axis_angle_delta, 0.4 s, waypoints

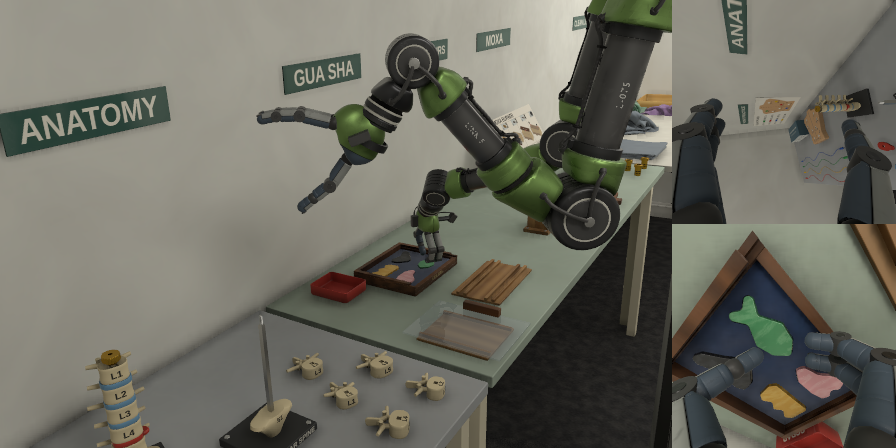R 502 -373 39, 0 1 -100, -57 82 1, 40, tips 0 -29 129, 12 28 131, -12 28 131. L 570 371 504, 91 28 -32, -30 -10 -95, 126, tips 0 75 145, 12 -74 147, -12 -74 147. Base. Camera 196 1210 722, 32 -89 -33, -95 -32 -6

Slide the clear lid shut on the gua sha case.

right position: -8.1 11.5 3.5; rotation: 0.32 -0.02 -0.95 25.2; gripper: 4.1; thumb: 0.0 0.0 0.0; index: 0.0 0.0 0.0; middle: 0.0 0.0 0.0
left position: -0.1 0.0 0.0
base: 0.0 0.0 0.0
